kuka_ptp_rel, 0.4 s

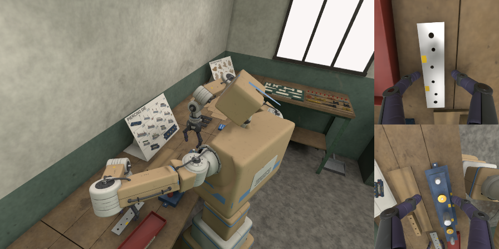R joints 117 -8 -92 95 -82 25 10, 304 -4 199, 0 0 -100, -100 -8 0, 62, tips 0 -39 146, 0 39 146. L joints 98 77 -117 121 -72 -9 -27, 260 441 15, 0 0 -100, 94 35 0, 63, tips 0 38 146, 0 -41 146. Torso joints 496. Base. Camera -327 708 938, 58 -61 -55, -69 -72 7

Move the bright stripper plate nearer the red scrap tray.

R: GRIP(62.4)
L: PTP_REL {A1 1.00, A2 0.38, A3 0.63, A4 0.87, A5 -1.45, A6 0.70, A7 0.67}
L: GRIP(67.9)
L: SET_thumb({thumb_x 0.0, thumb_y -1.8, thumb_z 0.3})
L: SET_index({index_x 0.0, index_y 1.3, index_z 0.8})
